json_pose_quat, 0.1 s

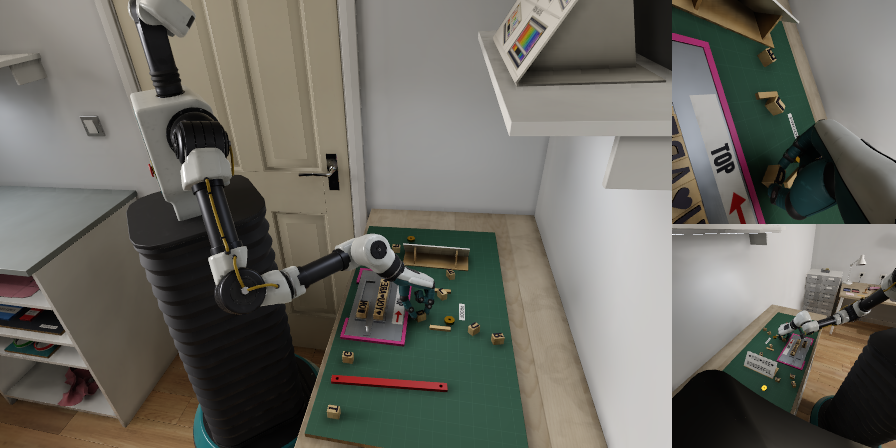R 392 -478 37, -5 -34 -94, 99 -15 1, 9, tips 15 29 124, 15 63 125, 6 44 65, -10 41 58, -21 40 52. Base. Camera -90 -1103 789, 34 78 -52, 89 -45 -9
{"arm": {"position": [0.392, -0.478, 0.037], "rotation": [0.114, 0.748, 0.641, -0.129], "gripper": 0.009, "thumb": [0.015, 0.029, 0.124], "index": [0.015, 0.063, 0.125], "middle": [0.006, 0.044, 0.065], "ring": [-0.010, 0.041, 0.058], "little": [-0.021, 0.040, 0.052]}, "base": [0.000, 0.000, 0.000]}

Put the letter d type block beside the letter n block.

{"arm": {"position": [0.392, -0.478, 0.054], "rotation": [0.115, 0.747, 0.642, -0.129], "gripper": 0.000, "thumb": [0.016, 0.040, 0.121], "index": [0.017, 0.052, 0.122], "middle": [0.006, 0.044, 0.064], "ring": [-0.010, 0.042, 0.057]}}
